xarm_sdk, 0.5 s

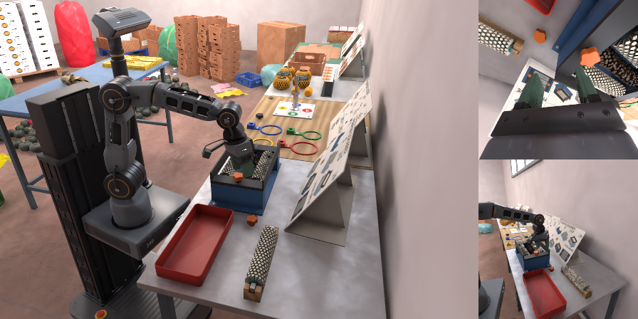R 450 153 180, 21 8 -97, -82 55 -14, 56. Base. Camera 907 -654 757, -44 74 -51, 87 50 -1
arm.set_servo_cartesian([449.7, 153.4, 179.5, -172.1, 10.4, -122.3])
arm.set_gripper_position(509)
base.move(0.0, 0.0, 0.0)

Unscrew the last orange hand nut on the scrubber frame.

arm.set_servo_cartesian([419.5, 177.8, 170.1, -178.4, 4.5, -141.9])
